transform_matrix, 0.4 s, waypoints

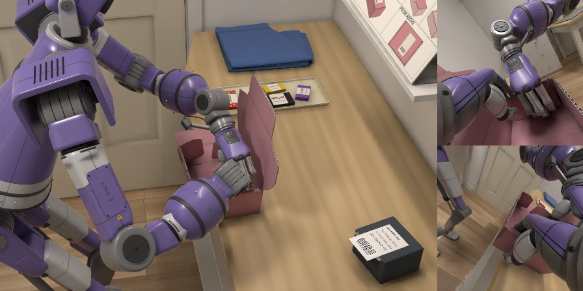R 380 -117 775, 0 0 -100, -5 100 0, 27, tips 15 26 125, 21 68 126, 4 68 126, -12 68 121. L 442 -89 834, 11 -35 -93, -24 90 -37, 26, tips 15 -26 124, 21 -68 126, 4 -67 125, -13 -68 122. Base. Camera 143 -1427 2023, 15 78 -61, 98 -18 0
right matrix: -0.999 -0.052 0.005 0.380 -0.052 0.999 0.002 -0.117 -0.005 0.002 -1.000 0.775; gripper: 0.027; thumb: 0.015 0.026 0.125; index: 0.021 0.068 0.126; middle: 0.004 0.068 0.126; ring: -0.012 0.068 0.121
left matrix: -0.966 -0.237 0.107 0.442 -0.260 0.898 -0.354 -0.089 -0.013 -0.370 -0.929 0.834; gripper: 0.026; thumb: 0.015 -0.026 0.124; index: 0.021 -0.068 0.126; middle: 0.004 -0.067 0.125; ring: -0.013 -0.068 0.122
base: 0.000 0.000 0.000

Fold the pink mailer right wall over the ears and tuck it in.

right matrix: -0.999 -0.052 0.004 0.381 -0.052 0.999 0.002 -0.118 -0.004 0.002 -1.000 0.777; gripper: 0.025; middle: 0.004 0.066 0.125; ring: -0.013 0.068 0.121
left matrix: -0.966 -0.240 0.100 0.442 -0.259 0.908 -0.330 -0.086 -0.012 -0.345 -0.939 0.824; gripper: 0.012; index: 0.021 -0.058 0.123; middle: 0.004 -0.069 0.125
base: -0.001 0.000 0.000
